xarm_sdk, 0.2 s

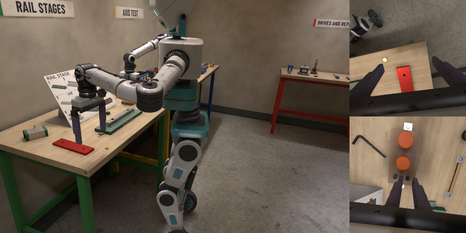R 399 -294 62, 0 0 -100, -96 28 0, 24. L 371 411 121, 0 0 -100, 34 94 0, 128. Base. Camera -37 1278 588, 7 -92 -38, -99 -9 5
right.set_servo_cartesian([398.5, -294.0, 61.6, 179.9, 0.0, -106.2])
right.set_gripper_position(159)
left.set_servo_cartesian([370.7, 410.9, 121.2, 180.0, -0.1, 160.0])
left.set_gripper_position(850)
base.move(0.0, 0.0, 0.0)

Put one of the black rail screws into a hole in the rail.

right.set_servo_cartesian([397.9, -292.8, 42.6, 179.9, 0.0, -106.2])
left.set_servo_cartesian([370.8, 410.9, 121.1, 180.0, -0.1, 160.0])
